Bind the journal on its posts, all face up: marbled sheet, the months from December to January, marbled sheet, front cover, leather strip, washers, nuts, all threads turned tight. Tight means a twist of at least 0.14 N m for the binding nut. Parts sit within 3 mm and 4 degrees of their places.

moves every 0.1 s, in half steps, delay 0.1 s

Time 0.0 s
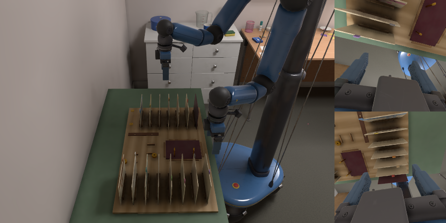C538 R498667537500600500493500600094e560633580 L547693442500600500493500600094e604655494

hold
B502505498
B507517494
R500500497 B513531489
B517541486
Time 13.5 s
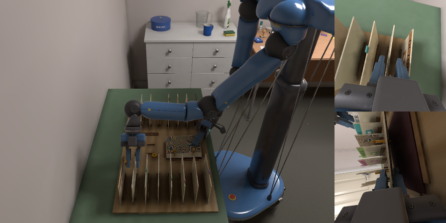C538 R533731477448526419499595531015e605696590 L466711427500576435400499499026e545670475

R526500511500492500500 L501564537500500500492
R536502518500490500500 L500544524
R541500522500488500500 L501524513
R541498519500486500500 L501512508
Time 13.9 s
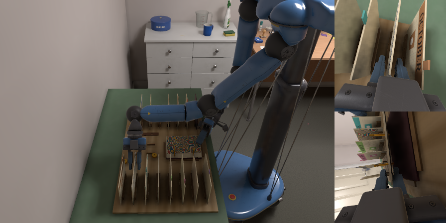C538 R539732480453526416498595531015e607696594 L466723434500576435400499499018e545671479

R536498515500488500500 L502506504
R526498511500492500500 L500502500
hold
R503500500500498500500
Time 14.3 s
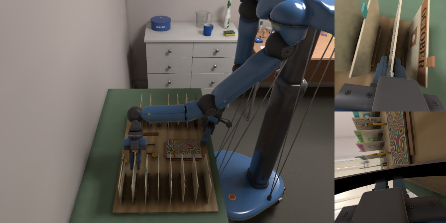C538 R545731483459526413496595531015e611696600 L466724435500576435400499499018e545671479

hold
L500498500500500500482
hold
hold
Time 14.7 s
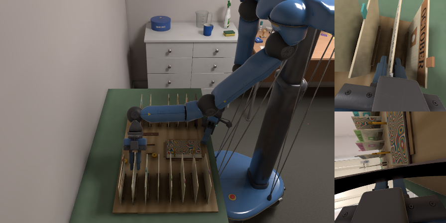C538 R545732483460526412495595531015e611696600 L466724435500576435400499499018e545671479

hold
hold
hold
L500492500
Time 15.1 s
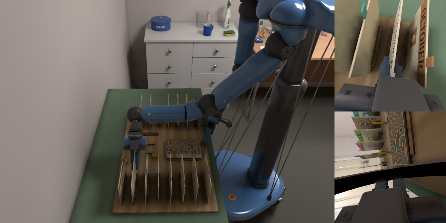C538 R545731483460526412495595531015e611696600 L466724435500576435400499499007e545671479

L500474500
L500452500
L500428500
L500432500
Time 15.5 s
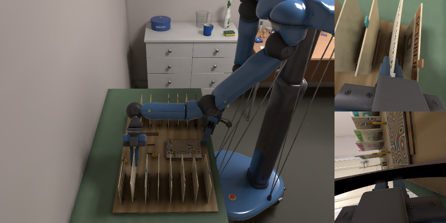C538 R545731483460526412495595531015e611696600 L466717435500576436400499499007e545672479

L502464501
hold
hold
R508484506503496502511
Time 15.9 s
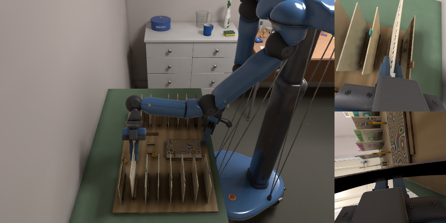C538 R545731483460526412495595531015e611696600 L466710435500576435400499499007e545671479

R520464514509488504500 L500496500
R532440535523474509500 L503480510494506498500
R542422555534462514500 L505460523486514495500
R538414578537460524500 L511438547473530490500
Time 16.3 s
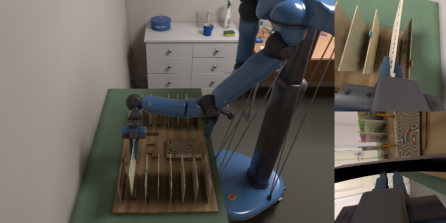C538 R550722488471536411485590541015e614695604 L466707436499574433400500502007e546672480

R522416594534460529500 L519422567460544484500
R496424603527466534500 L534424576455550478500
R472434608521470537500 L553438574451552472500
R458448610519472538500 L577470564451550465500
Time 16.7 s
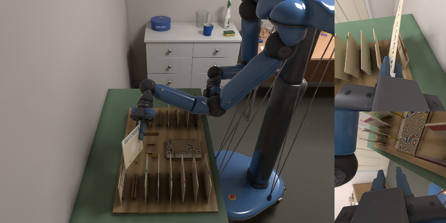C538 R553704510484551416454572552026e623693607 L472691451482554418407519533007e556680489

R449458613521472539500 L595500553453546462500
R445474615525470540500 L606524541457542460500
R440488619530470541500 L611536534462538461500
R435502619528470540500 L611540530462536461500
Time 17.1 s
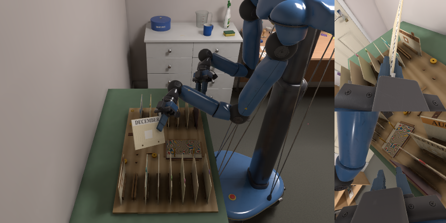C538 R541696535485561422425545549026e623694596 L493692462464533413433556549007e584693491

R432518616528470537500 L611540527463536459500
R426540607529466535500 L611544530463536459500
R425560589530460534500 L606552534465536460500
R428582549531452525500 L593566539469534461500
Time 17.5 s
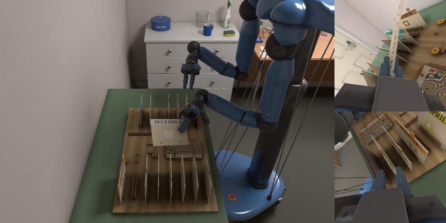C538 R526703560485572432407512534026e608696592 L517702469448522418468584543007e614696481

R437592512533450516500 L577574540475530463500
R454572489527458507500 L554566531484522471500
R472542480518472503500 L531548519490514483500
R488520486509486501500 L516526509496506492500
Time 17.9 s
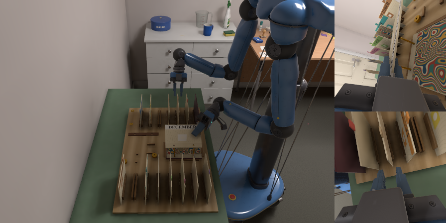C538 R515719562498584445400499502026e593695592 L532715477437523425497595532007e626692467

L507508505
hold
L500500500
hold
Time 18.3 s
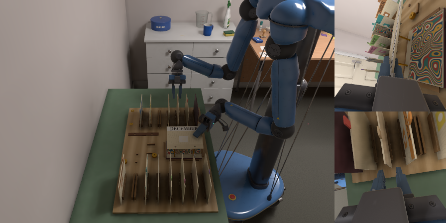C538 R514720561500585447400499498026e590695592 L533717478437523426499595531007e626692465

L497502500
L496504502
L496504502
L499502502
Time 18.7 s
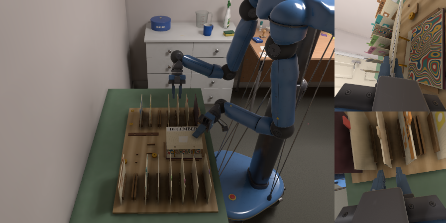C538 R514720561500585447400499499026e591695592 L532718478437523426499595531007e626692466

L500506500
L500510500
L500512500
L500516500
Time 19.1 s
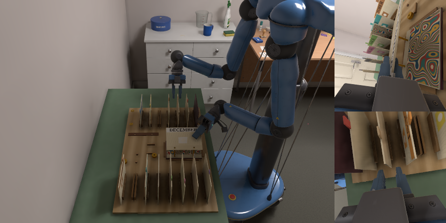C538 R514720561500585447400499499026e591695592 L532720478437523426499595531007e626692466

L500522500
L500526500
L500528500
L501528498
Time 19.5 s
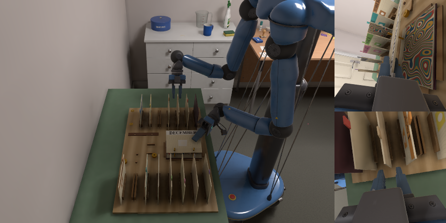C538 R514720561500585447400499499026e591695592 L532725478437523426499595530007e625693467

L501528498
L502526501
L502516501
L500504500
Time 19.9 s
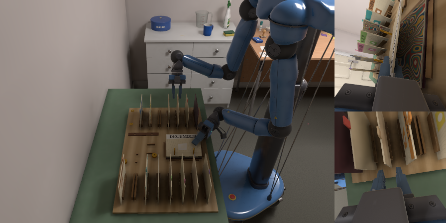C538 R514720561500585447400499499026e591695592 L532731478437523426499595530007e624693468

hold
hold
L500498500500500500510
L500498500500500500508
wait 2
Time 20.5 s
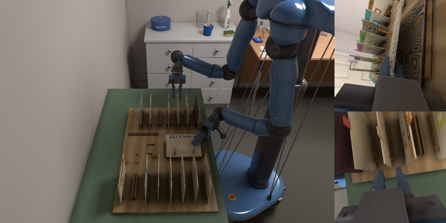C538 R514720561500585447400499499026e591695592 L532731478437523426499595531007e624693468

hold
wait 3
L513500502500498500500
L527500507500496500500
L542500510500494500500
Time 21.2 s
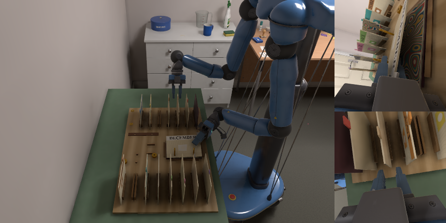C538 R514720561500585447400499499026e591695592 L533731478437523426499595531015e624693467

L552500513500492500500
L546500511500494500500
L533498506500494500515
L518482498503492502500
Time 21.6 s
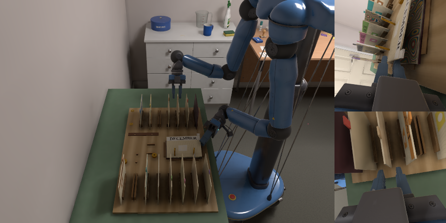C538 R514720561500585447400499499026e591695592 L543731481440523423498595531015e622692464

L506464492509486509500
L493446475519470521500
L483436461530454534500
L479450453538446544500
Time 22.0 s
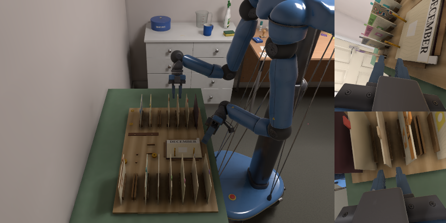C538 R514720561500585447400499499026e591695592 L545724478449525418486592537030e622693465

L476470454543444550500
L474482454545444551500
L472484456543444550500
L470492456543444550500
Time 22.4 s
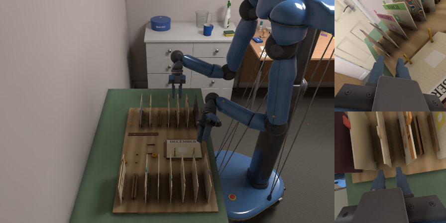C538 R514720561500585447400499499026e591695592 L540716468474540412439564547030e621695475

L468500455546442550500
L466510458544442548500
L465518463542444545500
L472522456535450534500
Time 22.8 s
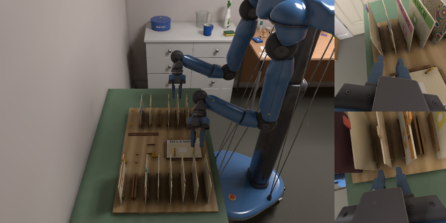C538 R514720561500585447400499499026e591695592 L533716458493562422406521525030e612696483

L481522444527462524500
L490524431515480513500
L499526426504494505490
L502520438
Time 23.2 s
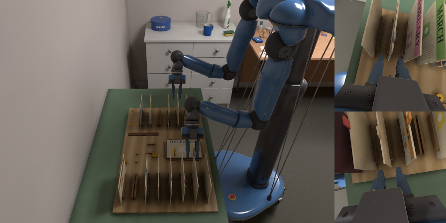C538 R514720561500585447400499499026e591695592 L528721446500577436400499499030e605696484

L502514460498502499470
L499506480
L499500494
hold
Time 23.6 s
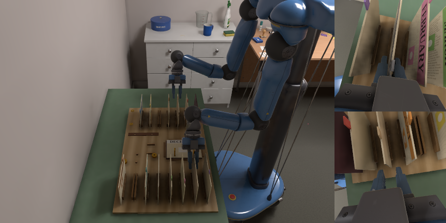C538 R514720561500585447400499499026e591695592 L528724436500577436400499498009e605696484

L502496501500500500500
L500480500
L500460500
L500438500
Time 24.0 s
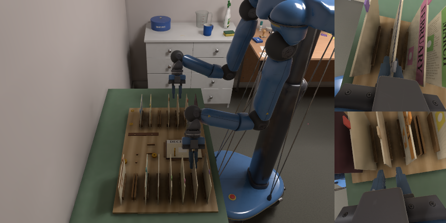C538 R514720561500585447400499499026e591695592 L528723436500577436400499498007e605696484

L500426500
L502452501
L500484500
hold
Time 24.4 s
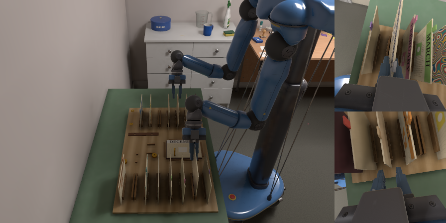C538 R514720561500585447400499499026e591695592 L528710436500577436400499499007e601696483

hold
L504488508491504496500
L506474519483512490500
L505466538469522481500
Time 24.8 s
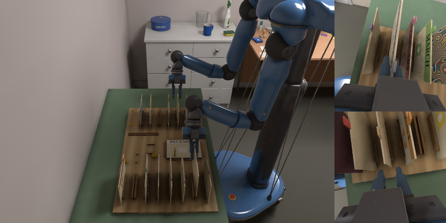C538 R514720561500585447400499499026e591695592 L528709436501575434400500500007e601696483

L507462552456530472500
L507466559453538466500
L505474562455544463500
L502482563456548462500
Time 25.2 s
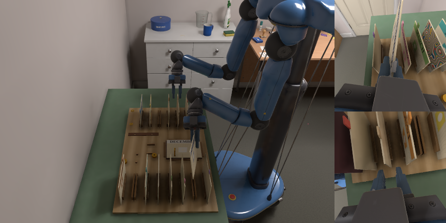C538 R514720561500585447400499499026e591695592 L530701447496553415404523519007e607696484

L500488562457550460500
L503498558460550457500
L506506558461552455500
L507522552462552453500
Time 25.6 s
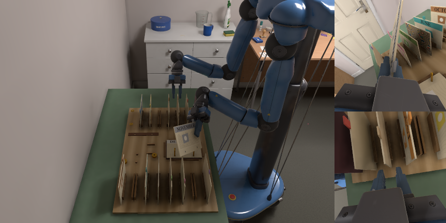C538 R514720561500585447400499499026e591695592 L530698461474528407428559538007e616695480

L508538547463550449500
L509558546468550445500
L509574543474548447500
L507568532483534461500
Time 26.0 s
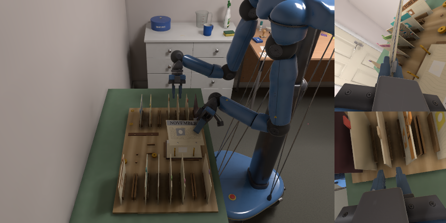C538 R514720561500585447400499499026e591695592 L532706473447518417473589536007e624693470

L503550520491520474500
L500528510496510488500
hold
hold
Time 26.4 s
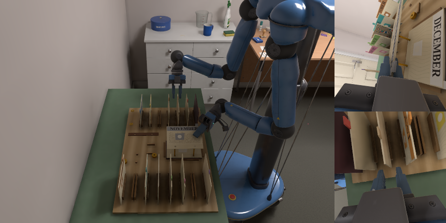C538 R514720561500585447400499499026e591695592 L533717478437523426499595530007e626692465

hold
hold
L497500500
hold
L497502500
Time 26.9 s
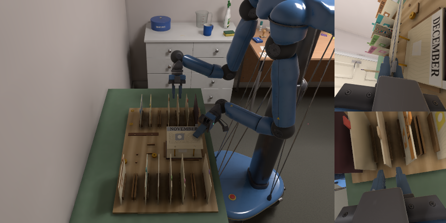C538 R514720561500585447400499499026e591695592 L533718478437523426499595531007e626692465

L497504500
L500506500
L500508500
L500512500
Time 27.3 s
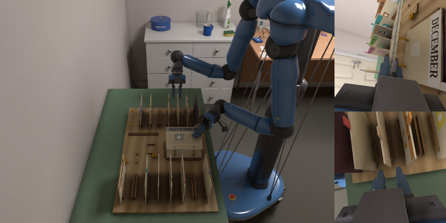C538 R514720561500585447400499499026e591695592 L532719478437523426499595530007e626692466

L500516500
L500522500501500498500
L500526500
L500528500
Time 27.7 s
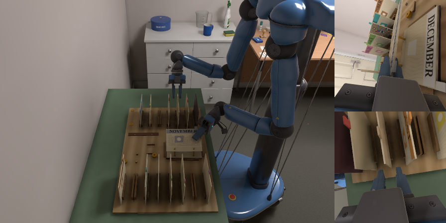C538 R514720561500585447400499499026e591695592 L532722478437523426499595530007e626692466

L500528500
L500528500
L501526498
L501516498
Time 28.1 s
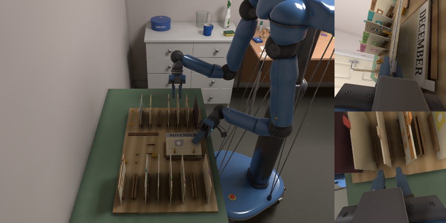C538 R514720561500585447400499499026e591695592 L532729478437523426500595530007e624693468

hold
L500500500
hold
L500500500500500500510
L500500500500500500509
hold
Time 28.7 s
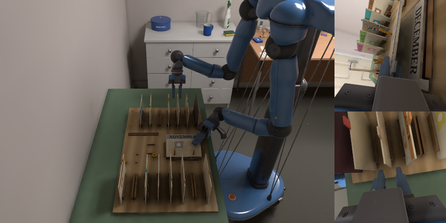C538 R514720561500585447400499499026e591695592 L532731478437524426500595531007e624693468

hold
hold
hold
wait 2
L513498502500498500500
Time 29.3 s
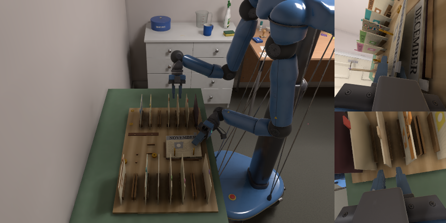C538 R514720561500585447400499499026e591695592 L532731478437524426500595531016e624693468

L528498505500496500500
L542500510500494500500
L552500513500492500500
L546500511500492500500
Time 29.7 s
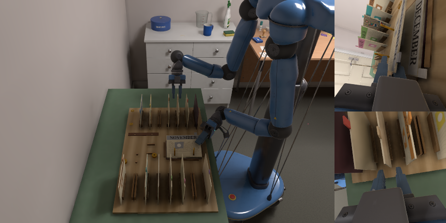C538 R514720561500585447400499499026e591695592 L538731479439524424499595531016e623693465

L533498506500494500514
L514482498503494502500
L495464489510490507500
L470444474522480513500
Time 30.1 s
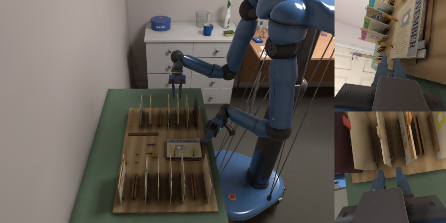C538 R514720561500585447400499499026e591695592 L545729480442524422497595532016e622692463

L443428459534472522500
L419434452539464528500
L402454452540456533500
L386476456538454537500
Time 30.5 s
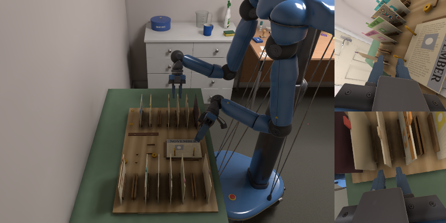C538 R514720561499585447400499499026e591695592 L534716472455535418475583550030e624694472

L376496464535454537500
L374504470533452536500
L375504472531450536500
L374502474529450535500
